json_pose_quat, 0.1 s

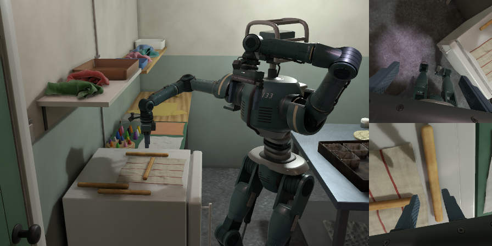R 368 -504 72, 0 0 -100, -59 -80 -1, 42. L 344 142 432, 17 0 -99, 0 -100 0, 110. Base. Camera 1245 1020 773, -56 -76 -32, -81 59 0
{"right": {"position": [0.368, -0.504, 0.072], "rotation": [0.002, -0.950, 0.313, -0.002], "gripper": 0.042}, "left": {"position": [0.344, 0.142, 0.432], "rotation": [0.000, 0.996, 0.001, 0.084], "gripper": 0.110}, "base": [0.000, 0.000, 0.000]}

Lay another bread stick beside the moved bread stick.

{"right": {"position": [0.364, -0.511, 0.067], "rotation": [0.002, -0.937, 0.350, -0.002]}}
